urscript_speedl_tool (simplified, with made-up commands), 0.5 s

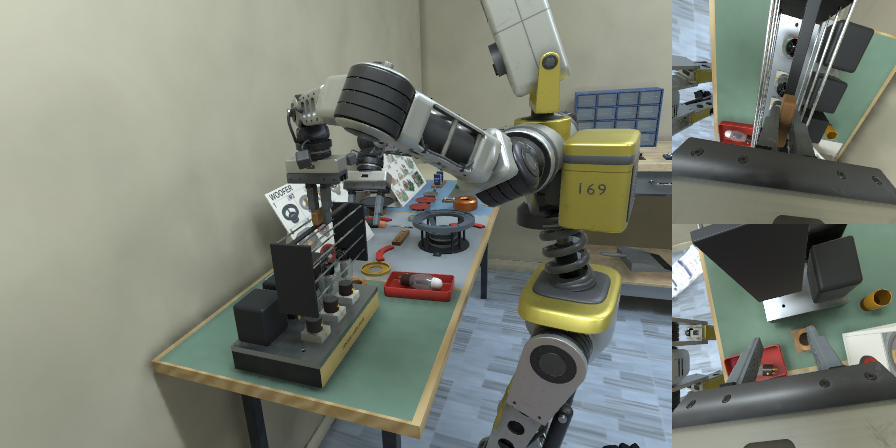R 37 345 1056, -20 88 -43, -91 0 42, 58. L -53 265 859, 0 100 0, -91 0 41, 14. Base. Camera 556, -3 31 95, 100 9 0

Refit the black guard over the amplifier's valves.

right: speedl(in_tool([0.000, 0.000, 0.000, 0.00, 0.00, 0.00]), a=5)
right: rq_move(120)
left: speedl(in_tool([-0.001, 0.000, 0.090, 0.00, 0.00, 0.00]), a=5)
left: rq_move(255)
set_base([0.000, 0.000, 0.000])
